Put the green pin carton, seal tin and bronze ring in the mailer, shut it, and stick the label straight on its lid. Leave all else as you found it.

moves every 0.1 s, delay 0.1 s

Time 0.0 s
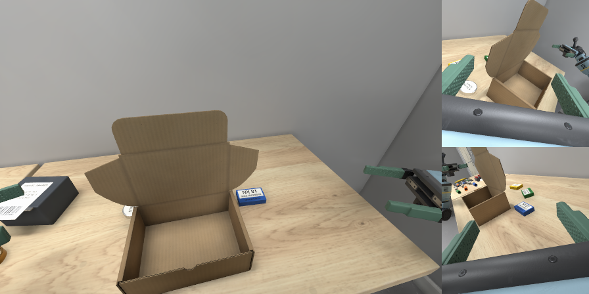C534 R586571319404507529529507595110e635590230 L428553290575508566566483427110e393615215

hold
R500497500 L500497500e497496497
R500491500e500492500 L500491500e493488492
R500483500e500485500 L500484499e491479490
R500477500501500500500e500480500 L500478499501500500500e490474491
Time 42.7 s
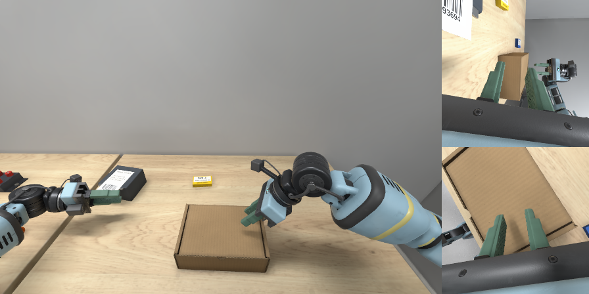C534 R519606323449585513537508592022e612579280 L418611344593520529526405484031e375584254

R523498516504511493493 L453513511484480489500
R514499510502506496500 L461512511486484491500
R505499503500502498495 L469509510489487493500
R500500500 L478507508491490494500
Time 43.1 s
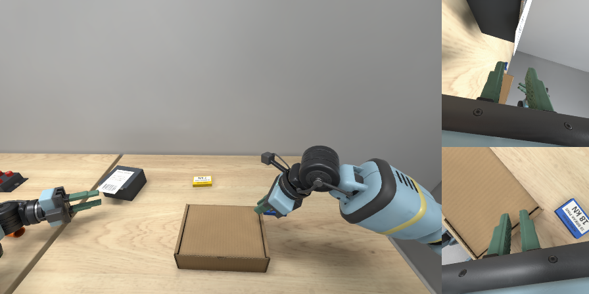C534 R528606329459588523550501587008e615576279 L399616348585516550511401512031e373585250

R499500500500500500497 L484506506493492496500
L491503504497495498500
hold
L500501500500500500500
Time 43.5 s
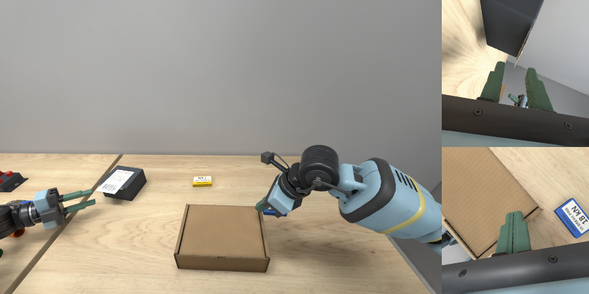C534 R527605329459589523550501587000e615576279 L393618350581515557504402520031e373585250

hold
hold
L507499506
L514499512500500500490
L516499513
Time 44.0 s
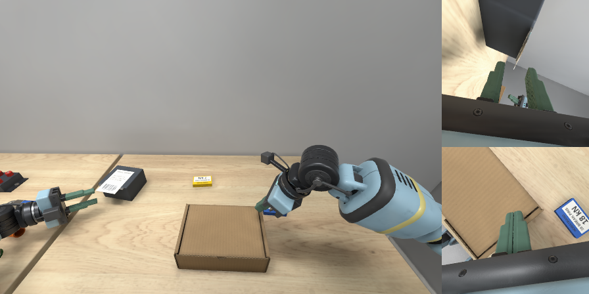C534 R527605329459589523550501587000e615576280 L396618353581515557504402521027e375586252

L513499511
L511501510
L510501509
L507500506
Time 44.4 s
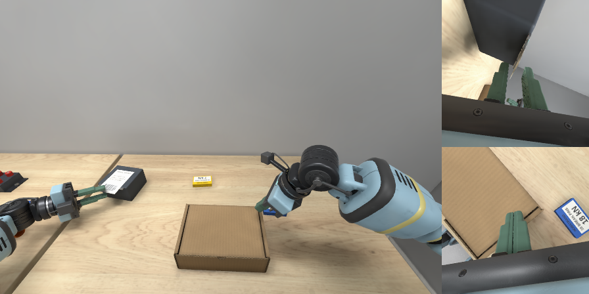C534 R527605329459589523550501587000e615576279 L400618357581515557504402521021e377587254

hold
hold
L499500499500500500480
hold
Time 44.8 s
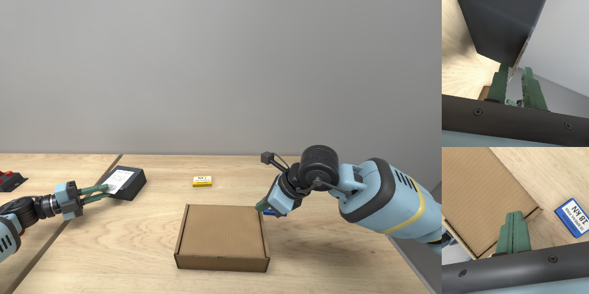C534 R527605329459588523550501587000e615576279 L402618358581515557504402521018e377587256

hold
hold
R500501500 L500503499
L499501493
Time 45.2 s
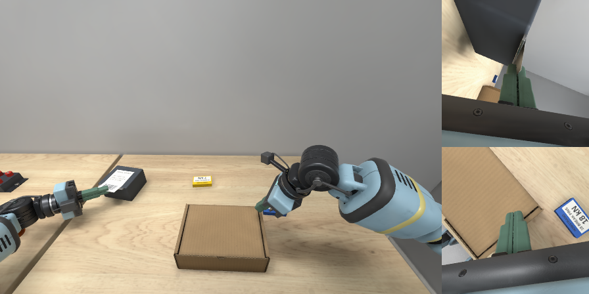C534 R527606329459588523550501587000e615576279 L401617358581514557504402520000e377587256

L497498486
L496492482e483490480
L496483485
L498473491499500500500
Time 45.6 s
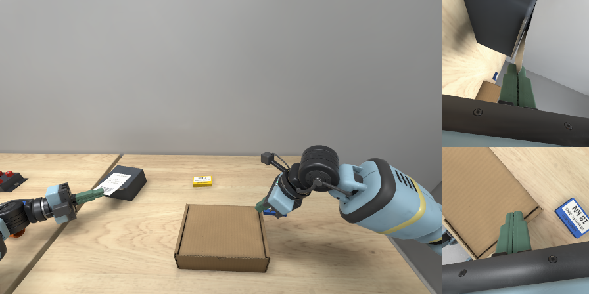C534 R527605329459588523550501587000e615576279 L400614352581515557504402520000e373585250

L501465495
L510462493499500500500
L521467489499499500500
L534480484499499500500
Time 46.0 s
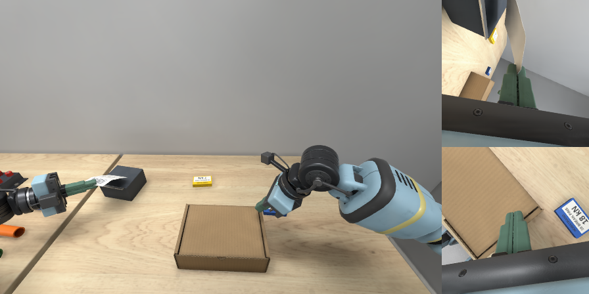C534 R527606329459588523550501587000e615576279 L405598348580516557504403522000e365575241

L544492480499498500500
L548499479499498500500
L549500479499498500500
L550500479499498500500
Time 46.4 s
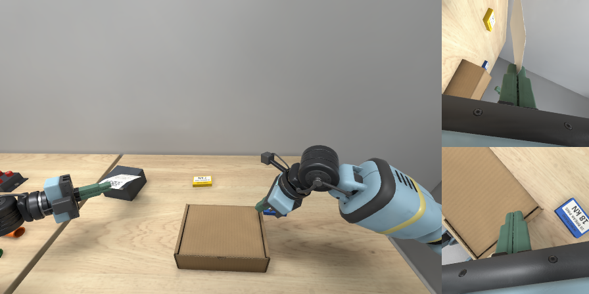C534 R527606329459589522550501587000e615576279 L425596340578517560503403524000e362572234

L549500479500497500500
L548500479500497500500
L548501479499498500500
L549500480499498500500
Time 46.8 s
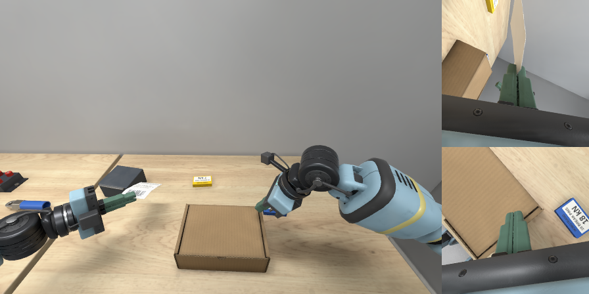C534 R527606329459589523550501587000e615576279 L444596332576518563503403524000e362571234

L549499480500498500500
L548499480500498500500e507495526
L548501479499498501500e511502529
L548502479499497501500e515509531
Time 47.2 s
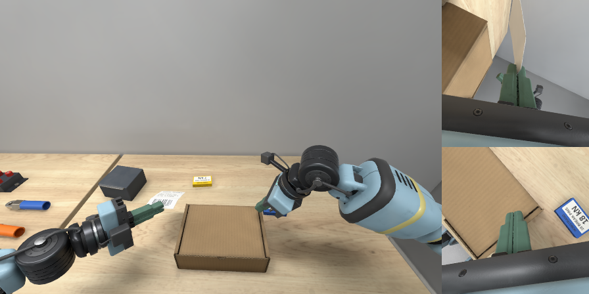C534 R527605329459589523550501587000e615576279 L468596322574518565502403525000e365570245

L548502479499497500500
L546502482499498500500
L544504486
L538505491500499500500
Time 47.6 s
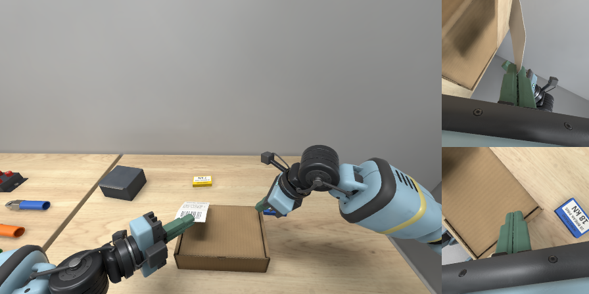C534 R527605329459589523550501587000e615576279 L489597315572519567501403526000e375578259

L532506494
L527506496e524513519
L522506498e521509516
L513503499e512506508
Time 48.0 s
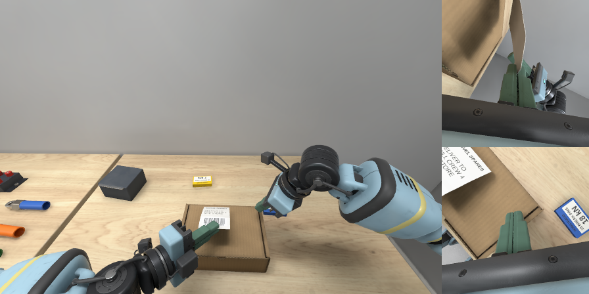C534 R527605329459589523550501587000e615576279 L500599313571519568500403526000e384584266

Le504503502
hold
hold
R490501501 L502508503
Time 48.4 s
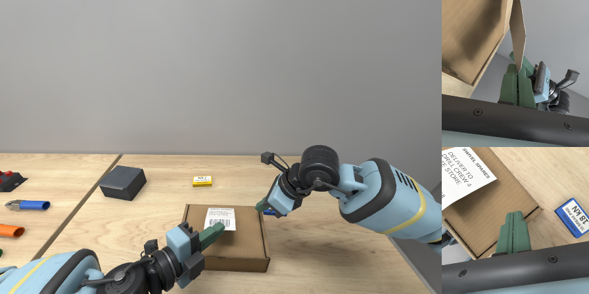C534 R527605329459589523550501587000e615576279 L502599313571519568500403526000e387585268

R480502502 L504516505
R475502502 L503517502
R475502502 L501514498
R475503501 L500513496
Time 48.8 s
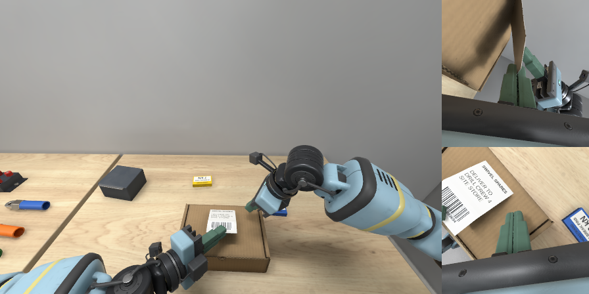C534 R519606329459589522550501587000e609577283 L503605314571519568500403526000e388589267

R476503501 L500513495
R478505502 L500511495
R481507502 L500510496
R484509501 L500506498
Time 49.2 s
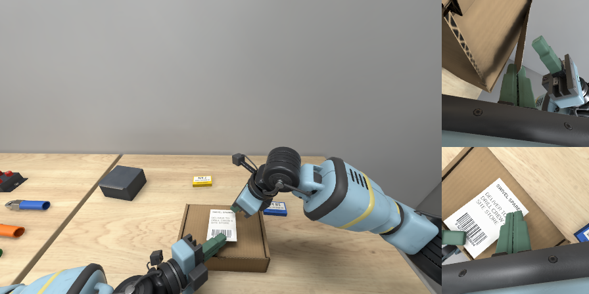C534 R508608330459589522550501587000e599579288 L503611312571519568501403526000e389593264

R488511500
R489511500 L500500500
R490510501
R494506500
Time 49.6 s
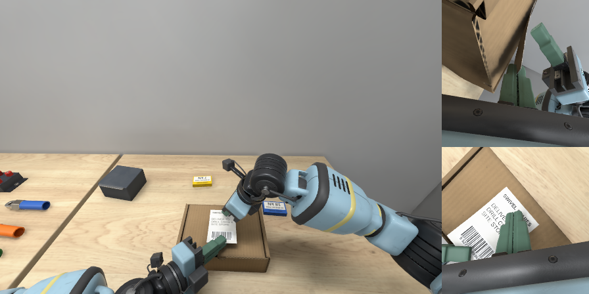C534 R503613330459589522550501587000e595581289 L503612311571519568501403526000e389594263

hold
R500500500
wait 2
R500502500
R500504500e501498500
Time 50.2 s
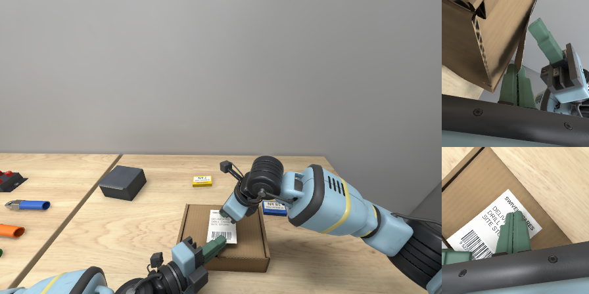C534 R502613330459588523550501587000e595582289 L503612311571519568501403526000e389594264

R500506500
R500505500
R501506500
R500500500
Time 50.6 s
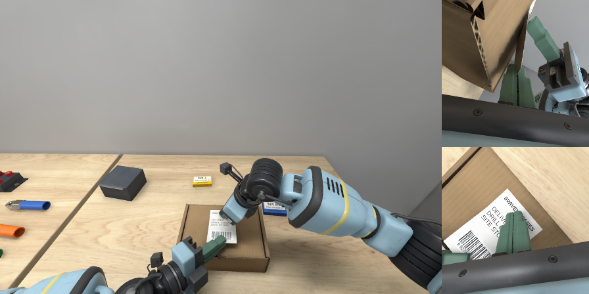C534 R502615331459588523550501587000e595582289 L503612312571519568501403526000e389594264

hold
hold
hold
hold
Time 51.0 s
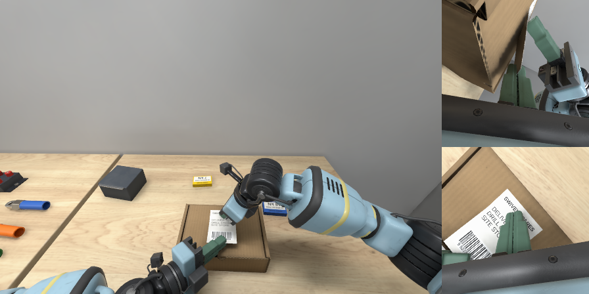C534 R502615330459588523550501587000e595582288 L503612312571519568501403526000e389594264

hold
R501502500501500500500 L500499500500500500514
R501504500 L500498500
R502505499 L500497500
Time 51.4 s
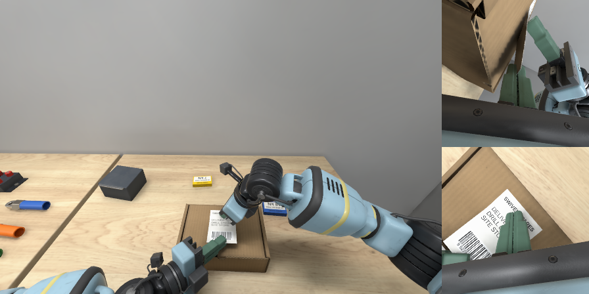C534 R502615331459588523550500587000e595582288 L503611312571519568501403526008e389593264

L500497500
hold
L499498499
L494497492
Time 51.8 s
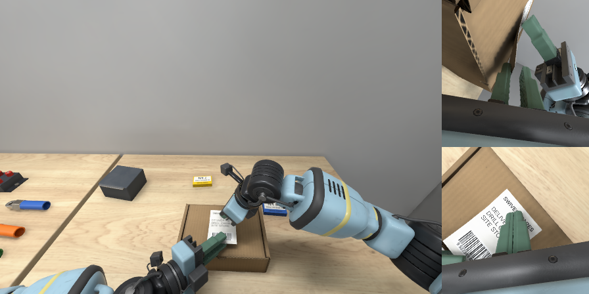C534 R503615331459588524550500587000e596582288 L503611312571519568501403526014e389593264

L487495486500500500540
L479494485500500500540
R501503499 L473492488500500500538
R501498496 L462489493
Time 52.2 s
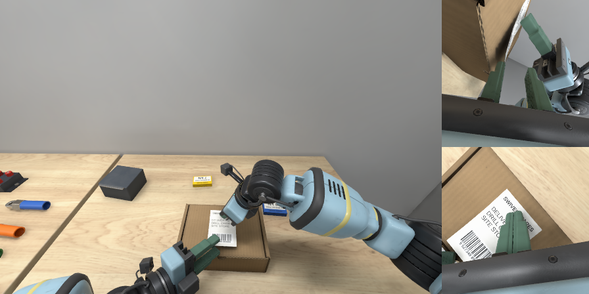C534 R502615331459588524550500587000e596582288 L496608306571519568501403526044e380589257

R500492490 L453486498
R498493480 L448486499e462460462
R498499473 L450486499e468460460
R499505480 L460488500e478468466
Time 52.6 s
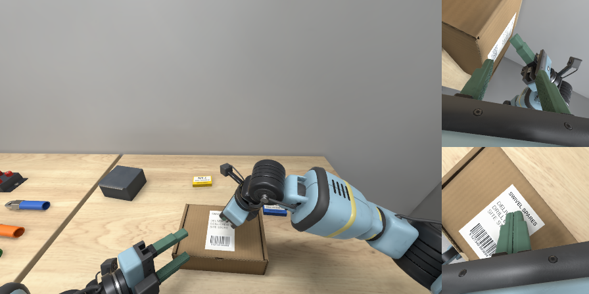C534 R502613324459588523550500587000e597582287 L476602304571519568501403526060e364573241

R500507493 L472492500e486476475
R501508500 L486497501
R500506501 L495499501
R500505500
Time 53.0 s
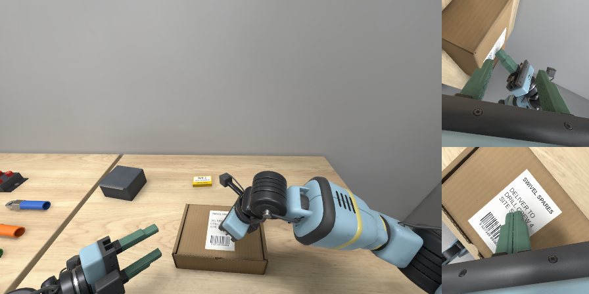C534 R502616321459588523550500587000e598584286 L466600304571519568501403526060e361567234

R500504500
R500498496
R499493491
R499493481
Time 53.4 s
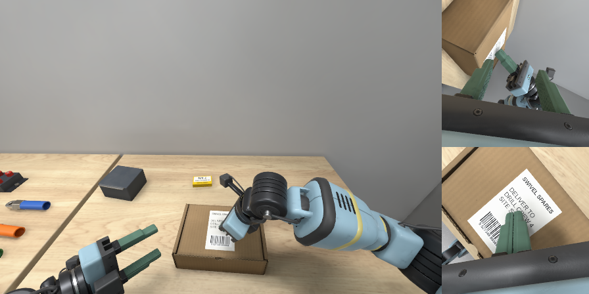C534 R502615320459588523550500587000e598584286 L466600304571519568501403526060e361567234

R499499473
R499504480
R499506493
R500507500
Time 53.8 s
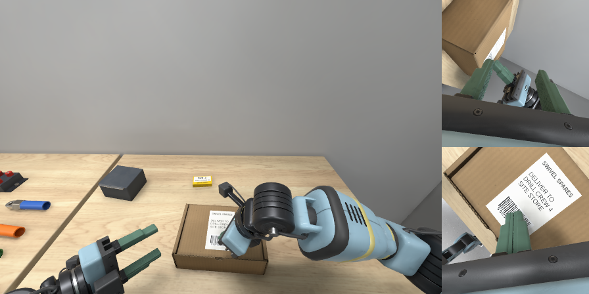C534 R502615311459588524550500587000e599585285 L466599304571519568501403526060e360567234

R500507501
R500505500
R500503500
R500493500
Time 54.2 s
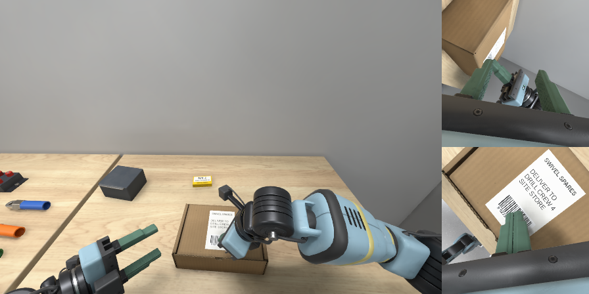C534 R502616312459588524550500587000e599586285 L466599304571519568501403526060e361567234

R502482500500501499540
R511473499500503500540
R523473498500506500540
R536478498500509500540
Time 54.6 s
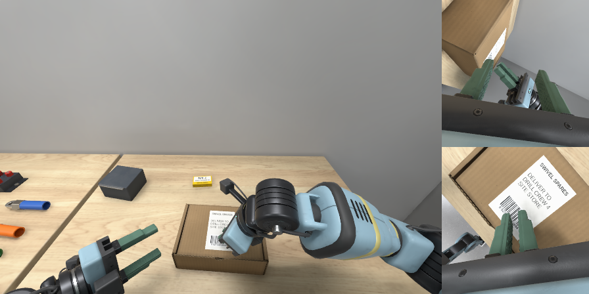C534 R506608311460588525553500585025e602581285 L466599304571519568501403526060e361567234

R546484498500511500538
R550486497500512500500
R550486497500513500500e540484475
R550485497500513500500
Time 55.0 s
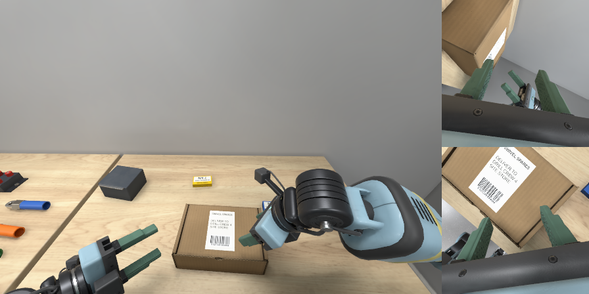C534 R525600310465588532567500575070e619575276 L466599304571519568501403526060e360567234

R548486497500512500500
R539490497499509500500
R528492499500507500500
R514496500
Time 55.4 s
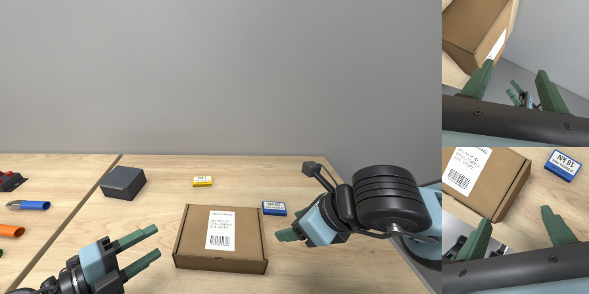C534 R542595310470588536577500564070e629571267 L466600304571519568501403526060e360567234

hold
hold
hold
hold
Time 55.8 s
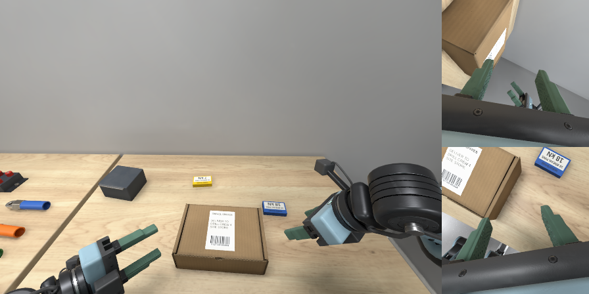C534 R546594310471588537579500562070e632569264 L466600304571519568501403526060e361567234

hold
hold
hold
hold
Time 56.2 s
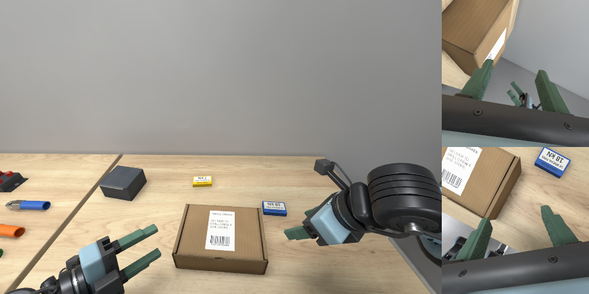C534 R546594310471588537579500562070e632569265 L466600304571519568501403526060e361567234

hold
hold
hold
hold
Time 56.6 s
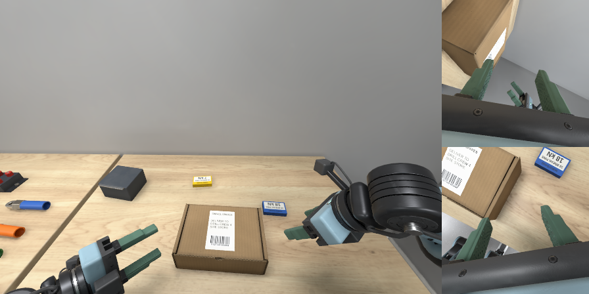C534 R546594310471588537579500562070e632569265 L466600304571519568501403526060e361567234

done
